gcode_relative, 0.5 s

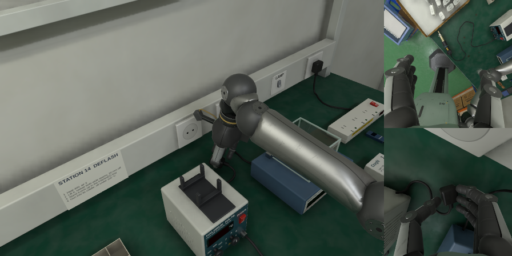R 605 -650 50, 20 -8 -98, -28 -96 2, 30, tips 0 -23 144, 23 24 146, 0 25 146, -23 23 146. L 480 -68 462, 0 0 -100, 0 -100 0, 126, tips 0 76 145, 23 -74 147, 0 -74 147, -23 -74 147. Camera 558 -69 626, 15 -77 -62, -99 -14 -7

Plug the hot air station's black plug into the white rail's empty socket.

T1 G91 G1 X0.4 Y7.9 Z15.5 A-2.0 B-5.7 C-0.5 S26.5
T1 M100 (index) 0.0 -3.5 -1.0
T1 M100 (middle) 0.0 -0.3 0.9
T2 G91 G1 X0.3 Y0.1 Z-0.1
